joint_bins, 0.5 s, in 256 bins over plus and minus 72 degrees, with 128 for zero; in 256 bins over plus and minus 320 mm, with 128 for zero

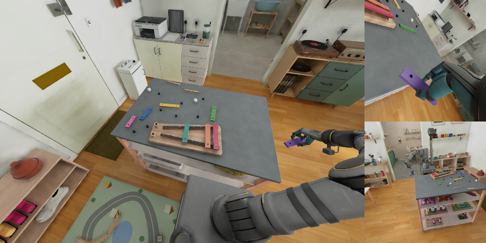R joints 64 33 19 84 31 59 -93, 447 -294 124, 0 0 -100, 87 49 0, 13, tips 11 22 105, 13 57 105, 5 38 53. Torso joints 515. Base. Head 15 52. Camera 21 171 663, 59 16 -79, 26 -97 -1

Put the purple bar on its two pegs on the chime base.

131 121 129 136 130 126 125 0 129 128 128 128 128 128 128 128 128 128 139 147 126 128 128
